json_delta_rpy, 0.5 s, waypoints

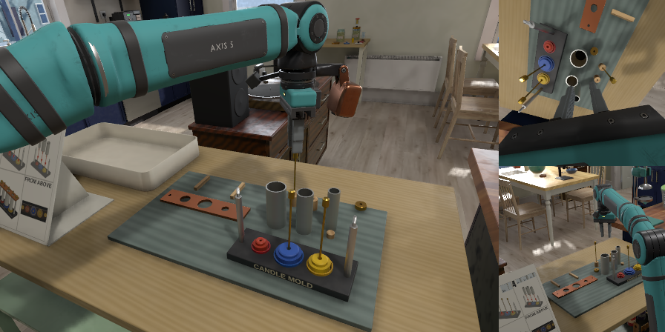R 707 -369 216, -4 0 -100, 90 44 -4, 28. Camera 120 -495 489, 82 32 -48, 34 -94 -5

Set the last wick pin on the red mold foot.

{"arm": {"position": {"x": 69.6, "y": 12.6, "z": -22.2}, "rotation": {"roll": 0.1, "pitch": -0.9, "yaw": 0.0}}}
